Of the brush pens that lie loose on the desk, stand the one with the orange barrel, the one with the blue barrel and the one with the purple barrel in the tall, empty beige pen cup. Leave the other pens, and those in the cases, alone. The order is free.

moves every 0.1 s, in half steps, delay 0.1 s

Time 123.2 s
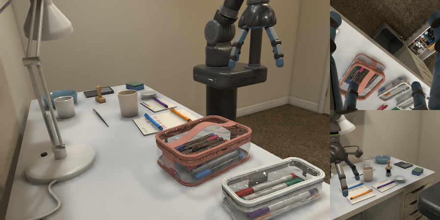C520 R567531424503600499540497408150t500414647i586500647m500586647r414500647e589452512

hold
Ri503500499r497500499
Ri511500495r489500495
Ri517500491r483500491
Ri521500487r479500487
Ri517500489r483500489
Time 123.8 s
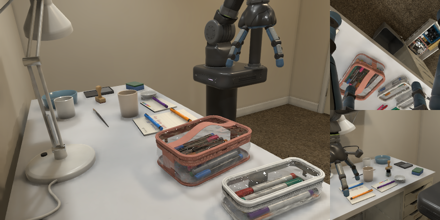C520 R567531424503600499540497408150t500414647i598500641m500586647r402500641e589452512

Ri511500492r489500492
Ri507500494r493500494
hold
Rt500501500
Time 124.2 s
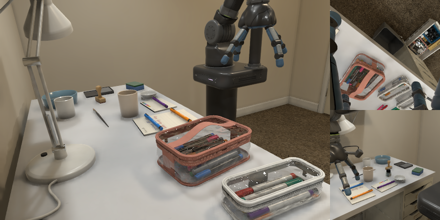C520 R567531424503600499540497408150t500414647i612500631m500586647r388500631e589452512

R494500501500504500500t500506500m500494500
R487500505498512500500t500511500m500489500
R472502511496522501500t500511500m500489500e512498507
R459502517497534503500t500509500m500490500e519500510
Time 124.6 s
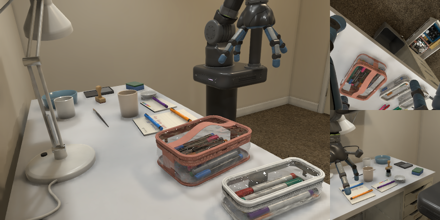C520 R566531425503600498537497407138t500423647i614500629m500577647r386500629e589452512

R446504522495542503500t500507500m500489500e524502506
R438506526495544503500t500505500m500489500e517500508
R431510528494546501500t500505500m500489500e514500507
R427512529494546501500t500506500m500489500e507500504
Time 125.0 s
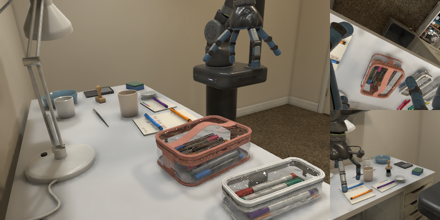C520 R557532428501600495515495401117t500432647i614500629m500564647r386500629e592452514

R423514530494546501500t500507500m500489500
R423516530492546502500t500508500m500489500
R423520532492546500500t500508500m500489500e503504495
R423522532492546500500t500508500m500488497e508510490
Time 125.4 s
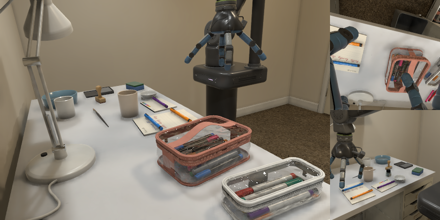C520 R544534432498600491488491401095t500440647i614500629m500552647r386500629e592452514

R425526529492546500500t500508499m500488492e506514484
R427530529492546500500t500507500m500488489e505518480
R431534528491546498500t500510499m500488489e501516479
R435536527491546498500t500512495m500489493
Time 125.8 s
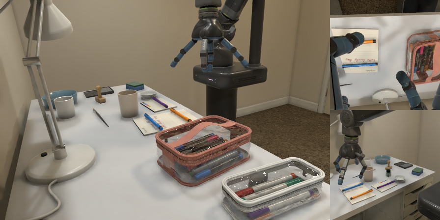C520 R532538437496599487463487408070t500450647i614500629m500536638r386500629e593454512

R442540523491544498500t500512491m500489496
R446542522491544498500t500511489m500491499
R457542517491542498500t500512491
R466538513491536498500t500509495m500497500
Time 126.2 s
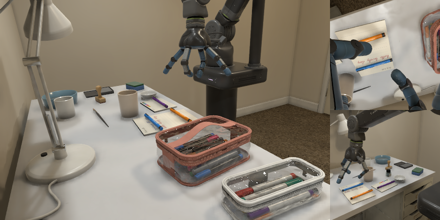C520 R522545441494598484441483421042t500466636i614500629m500524633r386500629e593456509

R480532509493528498500t500507498
R487526505496520499500t500505499
R493518504498514499500t500505500
Rt500496500m500496498r500500501
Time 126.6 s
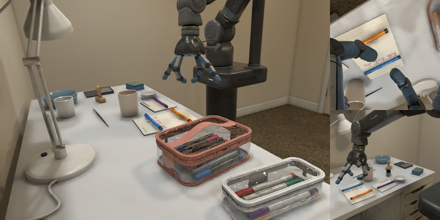C520 R519550442492598481429481432031t500475633i614500629m500522633r386500629e592458506

Rt500502500m500500499
Rm500501500
Rm500502501
hold
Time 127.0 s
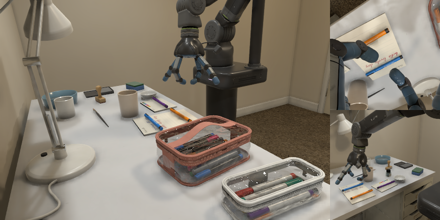C520 R518551442492598481427481434029t500477633i614500629m500522632r386500629e592459506

R500504498
R498516492504500499500r500500499
R497536486507500496500
R493562481515500494500r499500499
R493582479518500491500
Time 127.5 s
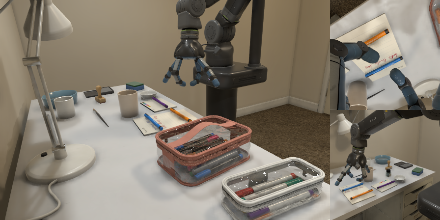C520 R518553441493598483427483434028t500478633i614500629m500522633r387500630e591460504

R493596481524502490500
R494598485524502490500
R498590490518500491500
R499576494
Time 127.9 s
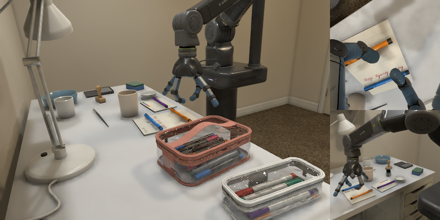C520 R517565439497600493426493433028t500478633i614500629m500522633r385500629e587472493

R500556498503500497500
R500540498
R498522500
R500512500
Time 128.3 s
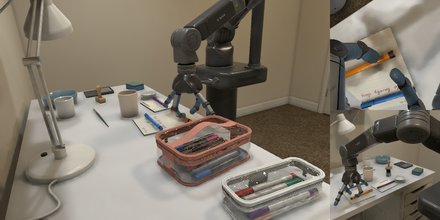C520 R517578438500600500426500433028t500478633i614500629m500522633r385500629e584479489

hold
hold
hold
hold
R500504500
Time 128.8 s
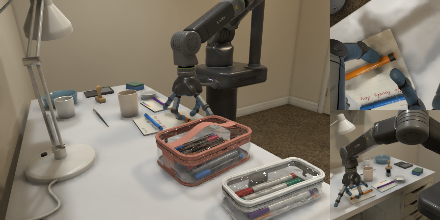C520 R517580438500600500426500433028t500478633i614500629m500522633r385500629e584480488

R500510500
R500514500
R500516500
R500514500
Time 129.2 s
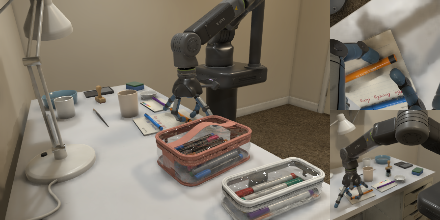C520 R517581438500600500426500433028t500478633i614500629m500522633r385500629e584480488

R500514500
R498514500
R498516500
R500500500
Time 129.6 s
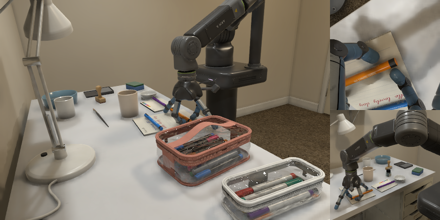C520 R517583438500600500426500433028t500478632i614500629m500522632r385500629e583481488

hold
hold
hold
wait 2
Rt500501500m500499500
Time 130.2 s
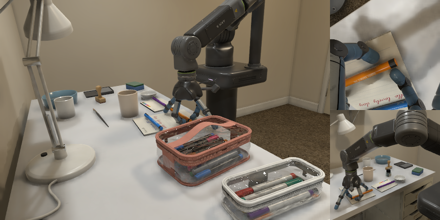C520 R517583438500600500426500433028t500478632i614500629m500522633r385500629e583481488

Rt500505500m500495500
R498502500
Rt500504500m500495500
Rt500504500m500495500
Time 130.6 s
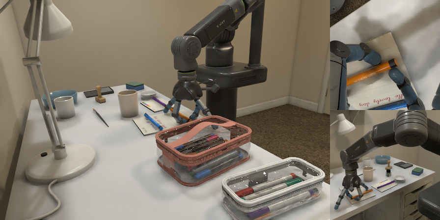C520 R517583438500600500426500433023t500481633i614500629m500520633r385500629e583481488

R500504500t500504500m500495500
Rt500504500m500495500
Rt500499500m500499500
R500502500t500501499i499500501m500497498r502500502
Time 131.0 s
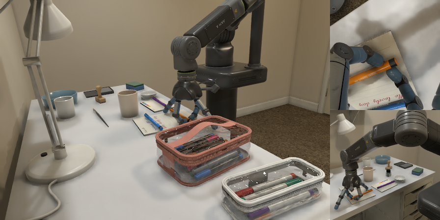C520 R517583438500600500426500433012t500486632i614500629m500514633r385500629e583481488

Rt500503497i496500503m500495496r506500505
Ri494500505
Ri494500505m500495497r506500505
R500502500t500503499i494500505r506500505
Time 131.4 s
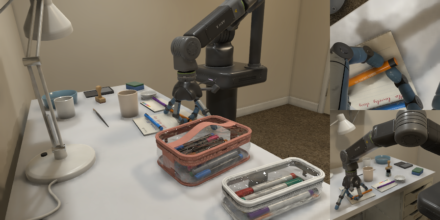C520 R517584438500600500426500433011t500486631i611500632m500513631r389500632e583481487

Ri493500505r506500505
Ri493500504r506500505
Ri493500504r506500505
Ri493500504r507500505
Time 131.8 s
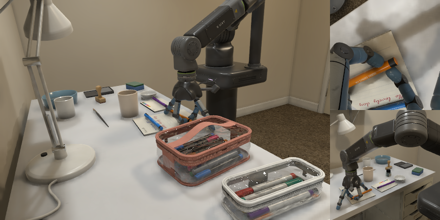C520 R517584438500600500426500433010t500486632i604500637m500513631r390500633e583482487

Rr508500506
hold
R502502500i495500503r507500505
R502494500t500504498i495500503r508500506
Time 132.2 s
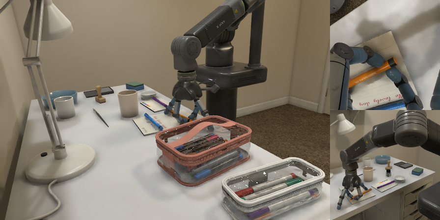C520 R517583438499600500426500433010t500486632i600500639m500513631r391500634e583482487

R502484500
R502470500i494500503m499496498
R500452500i495500503
R500430500494500501500
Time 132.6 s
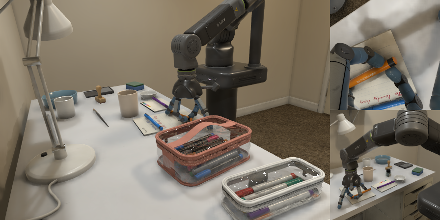C520 R517581438500600500426500433009t500487632i595500642m500513631r398500639e584480488

R500412502489500505500i496500502m500495498
R500400502482500509500
R500400502476500510500
R501412504476500510500
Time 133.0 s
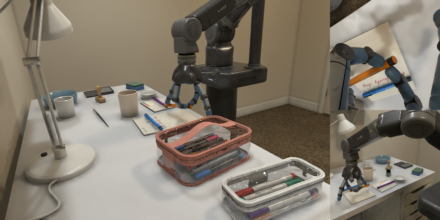C520 R517568438497600494426494433008t500488632i590500645m500512632r399500640e586473493

R501432504478500510500
R500458502
hold
hold
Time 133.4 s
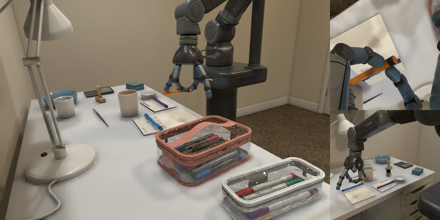C520 R517556438492598482427482434008t500488632i590500645m500512632r399500640e591463501

hold
hold
Rt500504498r498500499
hold
Rr504500503
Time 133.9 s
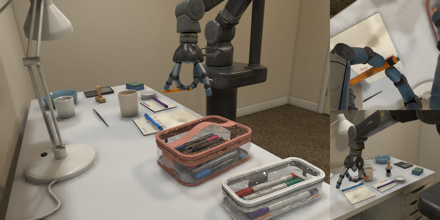C520 R517555438492598481427481434008t500488632i590500645m500512632r399500640e591463502

hold
hold
Rr505500503
hold
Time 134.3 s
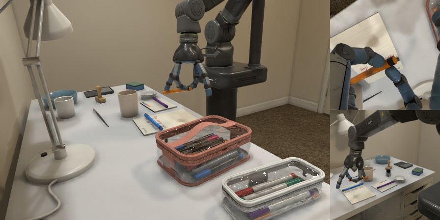C520 R517555438492598481427481434008t500488632i590500645m500512632r403500642e591463502

Rr505500503
Rr505500503
hold
hold
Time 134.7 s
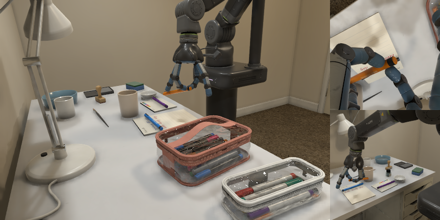C520 R517555438492598481427481434008t500488632i590500645m500512632r407500645e591463502

R492488500494506501500r513500506
R479476499488512501500
R459458500480520501500r513500505
R442446500475526500500r513500505
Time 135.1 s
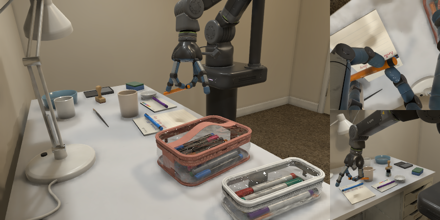C520 R515553438491597478425479438008t500488632i590500645m499512632r417500650e591462502

R426440502471530499500r513499504
R417438505469532500500r513499504
R409442508467532498500
R405444509467532498500
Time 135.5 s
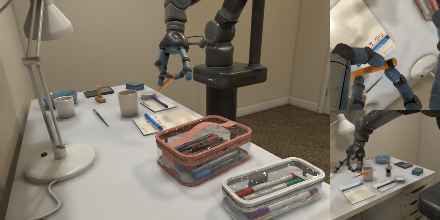C520 R503543437486592464415470456008t500488632i590500645m499512632r430500654e586458505

R403450514466530496500
R401452517466530494500
R400458521465528492500
R399460523465528492500
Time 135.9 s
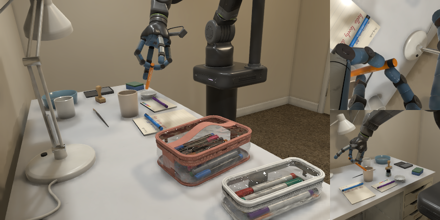C520 R487535439482585450408467477008t500488632i590500645m498512632r434500655e578454508

R401466525465526490500
R404470528465526490500
R409476531464526488500
R413480532464524488500
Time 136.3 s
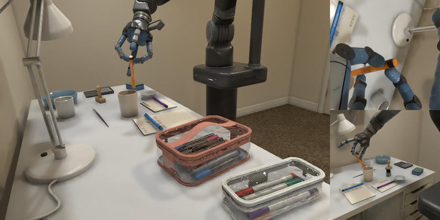C520 R471529443478575437405470498008t500488632i590500645m498512632r434500655e568452509

R427486531468520487500
R443492527473516490500
R460496522478512493500
R473498517484510494500
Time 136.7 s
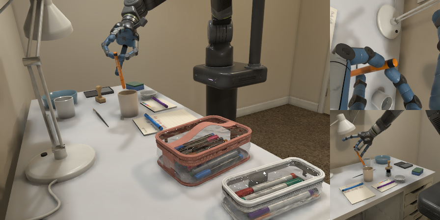C520 R459526447475564428404477514008t500488632i590500645m498512632r434500655e558452511

R484498510
hold
hold
hold
